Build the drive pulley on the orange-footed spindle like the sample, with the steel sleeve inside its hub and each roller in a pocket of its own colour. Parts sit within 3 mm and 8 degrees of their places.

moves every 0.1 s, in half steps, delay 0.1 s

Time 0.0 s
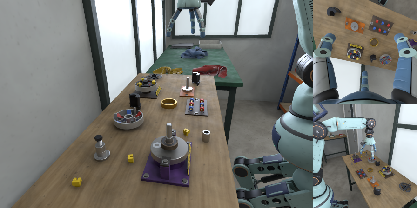C527 R531525465501600501458501409142t500418647i571541647m429541647e612467433

hold
B505499500
B518498500
B534497500
B545496500
B550495500
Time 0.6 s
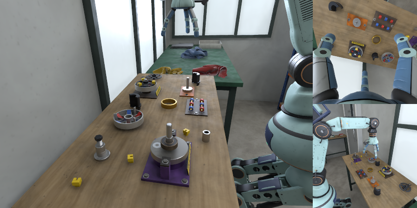C527 R523525470500600501458501409142t500418647i571541647m429541647e606467437

B548495500
B538496500
B521497500
hold
hold
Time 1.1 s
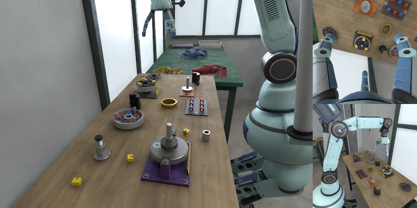C527 R504526480501600501458501409142t500418647i571541647m429541647e587468449

hold
hold
hold
hold
hold
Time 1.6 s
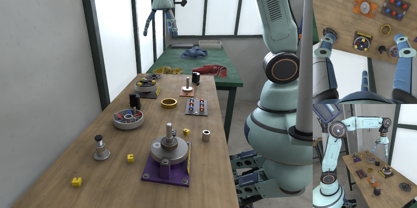C527 R506525480501600501458501409142t500418647i571541647m429541647e587467448

R505492486500502500500t500511500i491495500m509495500
R510490467500504500500t500512500i490494500m510494500
R518510439500510500500t500511500i490495500m510495500
R528534413500514500500t500507499i491495499m509495499
R536558389498516499500t500506500i491495500m509495500
